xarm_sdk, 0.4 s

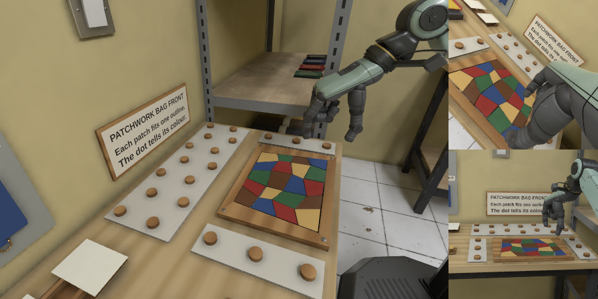R 464 -83 115, 3 2 -100, 99 -15 3, 49, tips 21 10 148, 20 103 150, 8 53 89, -13 48 79. Base. Camera 696 404 384, 2 -85 -53, -100 1 -4
arm.set_servo_cartesian([464.3, -82.8, 115.0, 178.3, -1.3, 81.5])
arm.set_gripper_position(359)
arm.move_thumb(20.8, 9.9, 148.1)
arm.move_index(19.8, 102.7, 149.7)
arm.move_middle(7.9, 52.6, 89.3)
arm.move_ring(-13.3, 48.1, 79.5)
base.move(0.0, 0.0, 0.0)

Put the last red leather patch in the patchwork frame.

arm.set_servo_cartesian([457.0, -95.9, 123.9, 178.2, -0.1, 82.8])
arm.set_gripper_position(366)
arm.move_thumb(20.0, 8.8, 148.7)
arm.move_index(20.0, 102.9, 149.9)
arm.move_middle(8.0, 52.6, 89.4)
arm.move_ring(-13.4, 48.0, 79.5)
base.move(0.1, 0.0, 0.0)
